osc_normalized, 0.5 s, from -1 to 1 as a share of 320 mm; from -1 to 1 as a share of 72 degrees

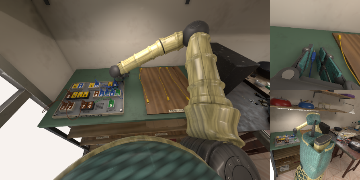R 790 -218 31, 61 -50 -62, -64 -77 0, 22. Base. Head -22 46. Camera 124 -31 529, 64 -26 -72, -38 -93 0

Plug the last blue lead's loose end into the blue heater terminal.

[0.001, -0.001, -0.002, 0.000, 0.000, 0.000, 0.79, 0.000, 0.000, 0.000, 0.000, 0.000]
